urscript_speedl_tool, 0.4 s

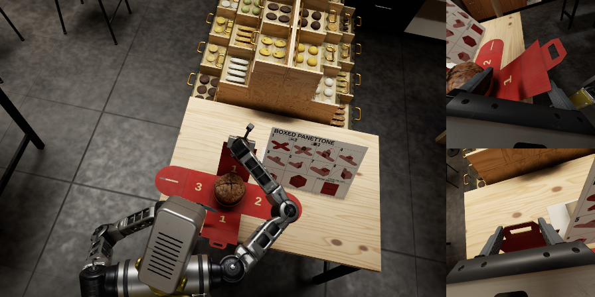R 194 1337 741, 14 78 61, 98 0 -22, 71. L 59 1420 388, 87 49 -11, -34 40 -85, 110. Base. Camera 1539, 7 88 46, 100 -8 0

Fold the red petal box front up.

speedl(in_tool([-0.107, -0.001, -0.144, 0.00, -0.22, 0.00]), a=5) # right
rq_move(94) # right
speedl(in_tool([0.029, -0.177, -0.077, 0.20, 0.05, -0.45]), a=5) # left
rq_move(0) # left
set_base([0.000, 0.000, 0.000])
